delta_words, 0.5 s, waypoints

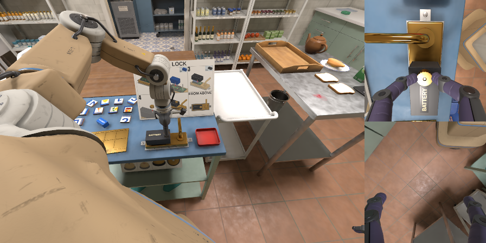R 568 531 6, 0 100 0, -74 0 67, 126, tips 0 -74 146, 0 74 147. L -72 538 419, 0 100 0, 14 0 -99, 20, tips 0 18 146, 0 -19 146. Base. Head 42 48. Camera 1477, 0 74 67, 100 0 0

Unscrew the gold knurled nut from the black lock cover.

R right 0 L left 1 down 1 ccw 29 close 17t500488495i500519493 B500500500
